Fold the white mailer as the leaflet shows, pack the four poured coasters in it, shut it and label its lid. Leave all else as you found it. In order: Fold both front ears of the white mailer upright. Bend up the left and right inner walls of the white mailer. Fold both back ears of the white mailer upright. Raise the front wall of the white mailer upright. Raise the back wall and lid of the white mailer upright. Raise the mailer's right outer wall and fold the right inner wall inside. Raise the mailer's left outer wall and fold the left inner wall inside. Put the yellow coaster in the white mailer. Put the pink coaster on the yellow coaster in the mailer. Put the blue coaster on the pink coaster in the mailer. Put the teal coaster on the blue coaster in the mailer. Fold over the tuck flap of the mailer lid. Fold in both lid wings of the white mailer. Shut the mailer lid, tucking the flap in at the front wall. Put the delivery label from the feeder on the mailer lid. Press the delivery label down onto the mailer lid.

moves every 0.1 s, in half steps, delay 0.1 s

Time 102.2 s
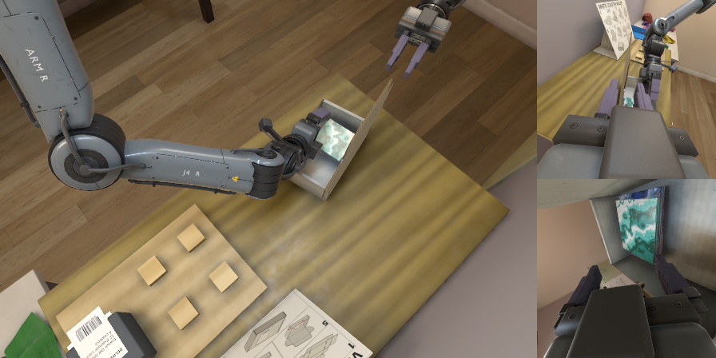C566 R522683363546556569469583453094e425607308 L560640371447526420417500555030e554582480

R478474468497502501500 L470500462498498499500
R471456460500506500466 L476500465
R457440448503512499500 L479500471
R445436437504520497460 L483500476500500500470
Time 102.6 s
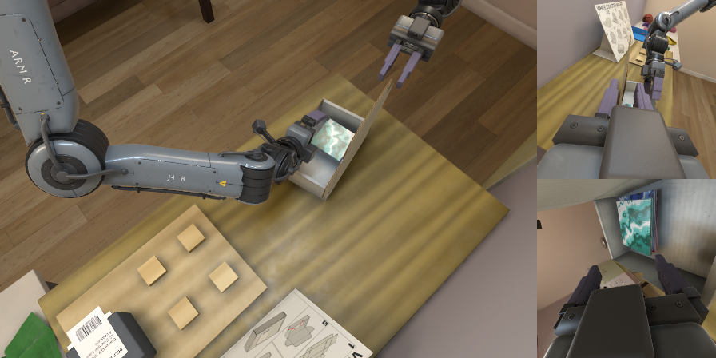C566 R517677357547557567467582453094e418604304 L555640364447526419416501555030e552585477

R436448433505526496460
R434468432505528494470e396450479 L497500496
R436490433506532492500e404450490
R439504436506532492500
